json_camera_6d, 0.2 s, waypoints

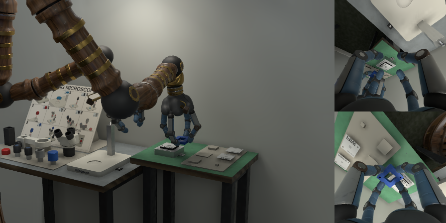R 54 103 1723, 13 95 30, -87 -3 49, 51, tips 0 -35 177, 35 0 177, 0 35 177, -36 0 177. L -144 47 1746, 34 89 31, -83 13 54, 62, tips 0 41 179, 40 0 179, 0 -41 179, -41 0 179. Base. Camera 1367, 1 -97 -23
{"right": {"position": [0.054, 0.103, 1.723], "rotation": [-0.473, 0.321, -0.821, -0.872, -0.035, 0.489], "gripper": 0.051, "thumb": [0.000, -0.035, 0.177], "index": [0.035, 0.000, 0.177], "middle": [0.000, 0.035, 0.177], "ring": [-0.036, 0.000, 0.177]}, "left": {"position": [-0.144, 0.047, 1.746], "rotation": [-0.439, 0.443, -0.781, -0.832, 0.128, 0.540], "gripper": 0.062, "thumb": [0.000, 0.041, 0.179], "index": [0.040, 0.000, 0.179], "middle": [0.000, -0.041, 0.179], "ring": [-0.041, 0.000, 0.179]}, "base": [0.000, 0.000, 0.000]}

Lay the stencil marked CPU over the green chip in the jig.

{"right": {"position": [0.025, 0.103, 1.760], "rotation": [-0.481, 0.240, -0.843, -0.876, -0.091, 0.474], "gripper": 0.037, "thumb": [0.000, -0.009, 0.163], "index": [-0.004, 0.001, 0.154], "middle": [0.000, -0.003, 0.155], "ring": [0.003, 0.001, 0.154]}, "left": {"position": [-0.175, 0.054, 1.747], "rotation": [-0.431, 0.437, -0.790, -0.819, 0.179, 0.546], "gripper": 0.062, "thumb": [0.000, 0.041, 0.179], "index": [0.041, 0.000, 0.179], "middle": [0.000, -0.041, 0.179], "ring": [-0.041, 0.000, 0.179]}, "base": [0.001, 0.000, 0.000]}
